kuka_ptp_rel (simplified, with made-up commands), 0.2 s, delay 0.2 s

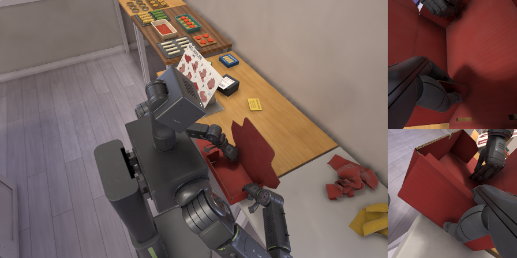R joints 34 53 -66 112 77 -48 -42, 373 -117 847, 1 4 -100, 8 100 4, 5, tips 13 36 102, 18 53 104, 3 55 103, -10 55 101, -23 56 92. L joints 9 35 -39 117 -146 59 154, 416 94 845, 25 10 -96, -39 92 0, 0, tips 13 -35 103, 17 -45 106, 4 -43 104, -10 -41 101, -22 -40 91. Torso joints 791. Base. Camera -66 -405 1884, 30 57 -77, 89 -46 1

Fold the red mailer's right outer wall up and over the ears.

R: PTP_REL {A1 -0.58, A2 -0.34, A3 -0.12, A4 -1.09, A5 0.65, A6 0.78, A7 -1.59}
R: GRIP(0.0)
R: SET_middle({middle_x 0.9, middle_y 0.5, middle_z 1.3})
R: SET_little({little_x 0.9, little_y -1.4, little_z 0.0})
L: PTP_REL {A1 0.96, A2 2.13, A3 0.22, A4 0.05, A5 5.62, A6 0.08, A7 -2.87}
L: SET_thumb({thumb_x -2.6, thumb_y 20.3, thumb_z 9.6})
L: SET_index({index_x 0.3, index_y -14.0, index_z 5.5})
L: SET_middle({middle_x 0.1, middle_y -5.6, middle_z 2.1})
L: SET_ring({ring_x -0.1, ring_y -3.0, ring_z 0.8})
L: SET_little({little_x 0.3, little_y -1.1, little_z -0.4})
